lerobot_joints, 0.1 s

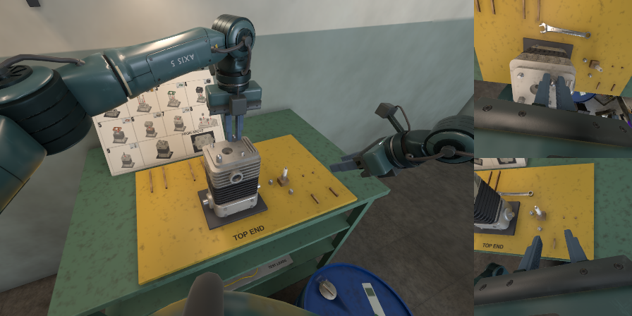R joints 75 89 -81 124 -99 44 7, 450 -315 169, 58 33 -74, 50 -87 0, 40. L joints 98 -2 -86 58 -86 98 70, 519 -52 230, 0 0 -100, 16 -99 0, 12. Torso joints 377. Base. Head -7 41. Camera 113 -10 513, 75 -9 -66, -12 -99 0
{"right_j1.pos": 75.4, "right_j2.pos": 89.4, "right_j3.pos": -81.3, "right_j4.pos": 124.2, "right_j5.pos": -98.5, "right_j6.pos": 43.6, "right_j7.pos": 7.3, "right_grip.pos": 36, "left_j1.pos": 97.9, "left_j2.pos": -2.4, "left_j3.pos": -85.6, "left_j4.pos": 57.7, "left_j5.pos": -85.6, "left_j6.pos": 97.8, "left_j7.pos": 69.7, "left_grip.pos": 11, "t1.pos": 377.5, "forward.pos": 0.0, "left.pos": 0.0, "turn_left.pos": 0.0, "pan.pos": -7.1, "tilt.pos": 41.2}

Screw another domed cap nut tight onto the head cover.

{"right_j1.pos": 75.5, "right_j2.pos": 89.4, "right_j3.pos": -81.3, "right_j4.pos": 124.2, "right_j5.pos": -98.6, "right_j6.pos": 43.6, "right_j7.pos": 7.3, "right_grip.pos": 36, "left_j1.pos": 97.7, "left_j2.pos": -2.3, "left_j3.pos": -85.2, "left_j4.pos": 58.0, "left_j5.pos": -86.1, "left_j6.pos": 97.9, "left_j7.pos": 42.3, "left_grip.pos": 6, "t1.pos": 377.5, "forward.pos": 0.0, "left.pos": 0.0, "turn_left.pos": 0.0, "pan.pos": -7.1, "tilt.pos": 41.2}
